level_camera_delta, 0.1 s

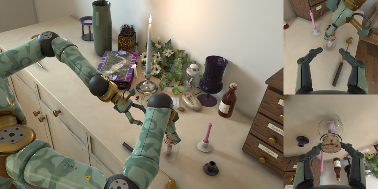R 121 600 576, 30 93 23, -60 0 80, 27, tips 0 -19 95, 0 19 96. L 36 561 610, 82 46 -35, -39 0 -92, 30, tips 0 21 96, 0 -20 97. Camera 1486, 3 61 80, 100 -5 0

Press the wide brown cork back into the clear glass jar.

R500501501500500500485t500531481i500460470 L500500500500500500501t500500500i500499500
